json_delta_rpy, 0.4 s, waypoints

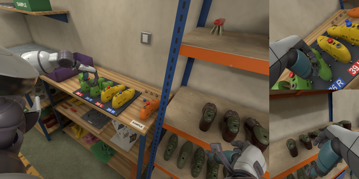R 689 -281 1082, 39 58 -72, 90 -38 19, 80, tips 21 8 153, 30 108 155, 6 108 154. L 490 544 968, 7 0 -100, -98 -16 -7, 13, tips 21 -41 153, 30 -77 155, 6 -72 153. Base. Camera 268 -335 1514, 47 68 -57, 84 -54 4

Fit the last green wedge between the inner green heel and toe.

{"right": {"thumb": {"thumb_x": 0.3, "thumb_y": -0.2, "thumb_z": 0.0}, "index": {"index_x": 0.0, "index_y": 0.2, "index_z": 0.0}, "middle": {"middle_x": 0.0, "middle_y": 0.1, "middle_z": 0.0}}, "left": {"position": {"x": -0.8, "y": 12.2, "z": 22.6}, "rotation": {"roll": -1.3, "pitch": 0.5, "yaw": 0.2}, "grip": 0.20, "thumb": {"thumb_x": 0.3, "thumb_y": 5.6, "thumb_z": 0.0}, "index": {"index_x": 0.0, "index_y": -4.4, "index_z": 0.0}, "middle": {"middle_x": 0.0, "middle_y": -8.7, "middle_z": 1.1}}, "base": {"forward": 0.1, "left": 0.1, "turn_left": 0.0}}
